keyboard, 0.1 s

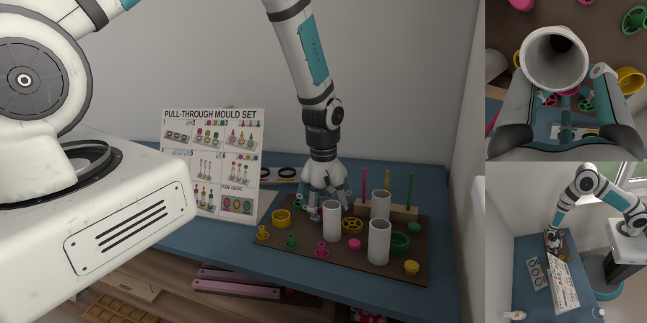R 143 462 641, 0 100 0, -51 0 86, 43, tips 0 -29 146, 28 -9 146, 18 24 147, -18 24 147, -28 -9 146. Base. Camera 495, -6 42 90, 99 13 0

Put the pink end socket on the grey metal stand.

> x16 thumb 0 1 0 middle -1 0 1 ring 1 0 1
